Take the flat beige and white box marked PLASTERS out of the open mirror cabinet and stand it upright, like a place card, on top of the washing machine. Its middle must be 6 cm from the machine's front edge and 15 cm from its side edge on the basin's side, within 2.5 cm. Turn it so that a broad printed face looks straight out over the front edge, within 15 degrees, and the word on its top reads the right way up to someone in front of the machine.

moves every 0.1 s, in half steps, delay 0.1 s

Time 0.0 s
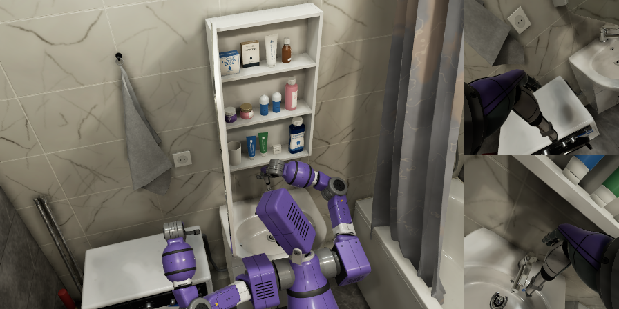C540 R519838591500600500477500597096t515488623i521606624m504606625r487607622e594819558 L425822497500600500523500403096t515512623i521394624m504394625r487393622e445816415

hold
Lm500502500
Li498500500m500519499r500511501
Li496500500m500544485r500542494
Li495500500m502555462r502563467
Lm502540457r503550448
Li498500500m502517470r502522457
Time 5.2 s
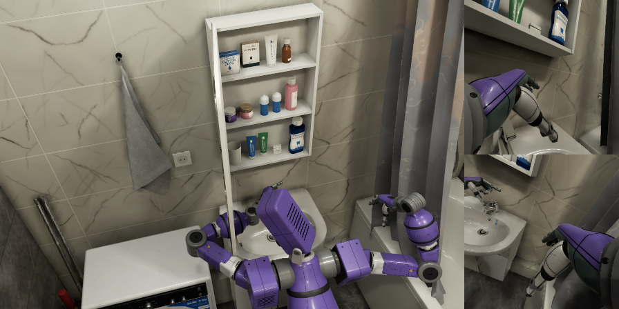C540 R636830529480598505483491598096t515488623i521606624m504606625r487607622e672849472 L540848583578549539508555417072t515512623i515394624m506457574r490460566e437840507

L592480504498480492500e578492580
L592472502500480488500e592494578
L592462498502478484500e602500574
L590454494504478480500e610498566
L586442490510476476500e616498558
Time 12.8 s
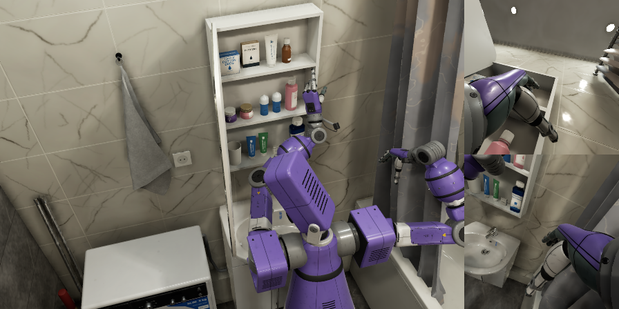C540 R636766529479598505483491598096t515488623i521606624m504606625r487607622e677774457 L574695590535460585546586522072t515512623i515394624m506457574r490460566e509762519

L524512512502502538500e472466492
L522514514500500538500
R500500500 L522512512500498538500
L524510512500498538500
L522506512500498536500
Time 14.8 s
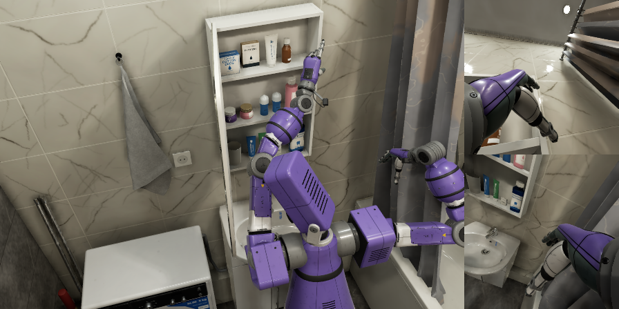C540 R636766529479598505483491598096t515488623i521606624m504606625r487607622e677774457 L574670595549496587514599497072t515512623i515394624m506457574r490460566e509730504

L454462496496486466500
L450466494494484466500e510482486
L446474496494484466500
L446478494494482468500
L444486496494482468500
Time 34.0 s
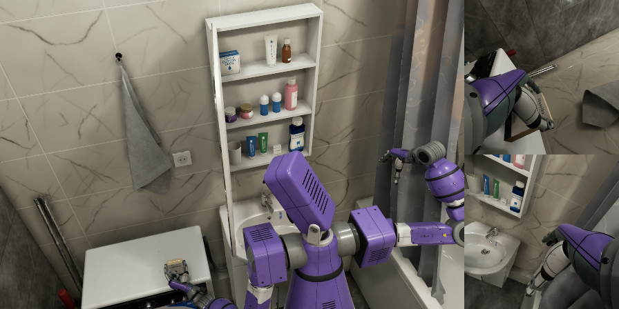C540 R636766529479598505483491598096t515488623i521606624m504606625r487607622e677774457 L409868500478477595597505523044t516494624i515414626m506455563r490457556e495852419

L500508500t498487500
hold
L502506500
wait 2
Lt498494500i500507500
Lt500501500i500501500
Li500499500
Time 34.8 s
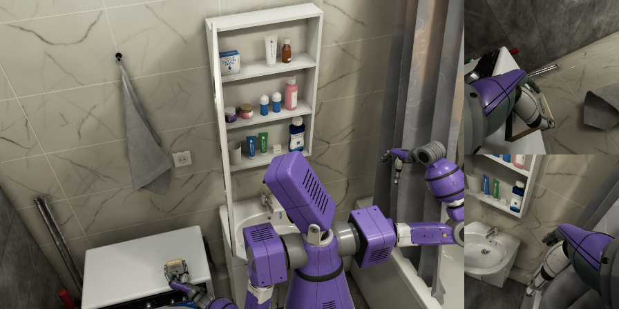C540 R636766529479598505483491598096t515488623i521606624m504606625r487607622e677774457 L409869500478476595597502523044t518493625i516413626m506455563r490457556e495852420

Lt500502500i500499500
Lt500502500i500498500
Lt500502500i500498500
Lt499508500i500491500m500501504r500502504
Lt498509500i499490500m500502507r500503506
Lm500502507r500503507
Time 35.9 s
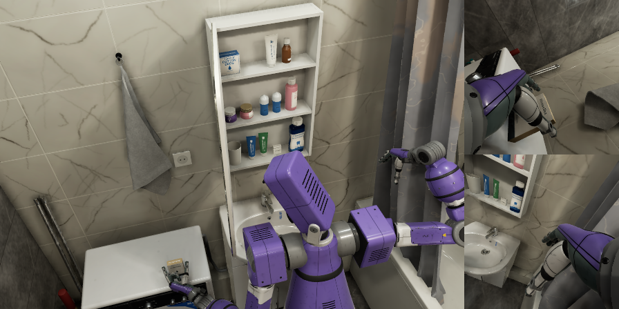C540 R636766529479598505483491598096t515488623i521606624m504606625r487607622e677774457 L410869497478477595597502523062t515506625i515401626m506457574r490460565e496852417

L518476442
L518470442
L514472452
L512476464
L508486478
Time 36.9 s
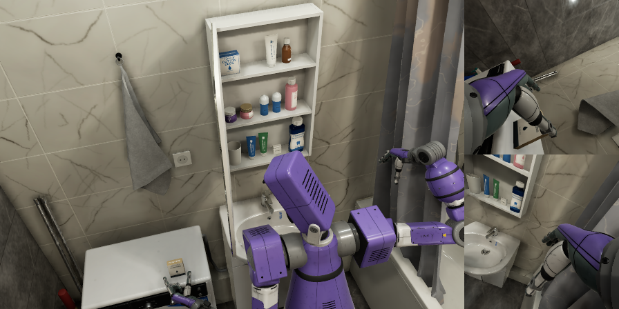C540 R636766529479598505483491598096t515488623i521606624m504606625r487607622e677774457 L415860479478477595597502523062t515506625i515401626m506457574r490460566e503845401

hold
hold
hold
hold
hold
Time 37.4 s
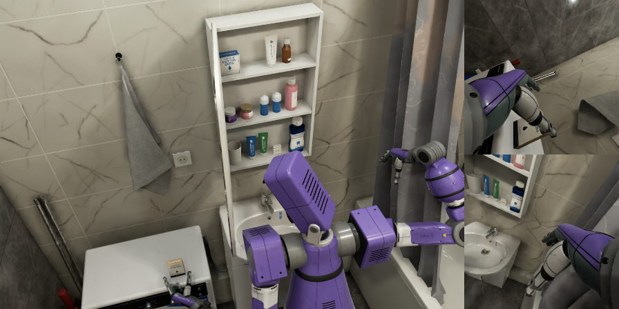C540 R636766529479598505483491598096t515488623i521606624m504606625r487607622e677774457 L415860479478477595597502523062t515506625i515401626m506457574r490460566e503845401

done
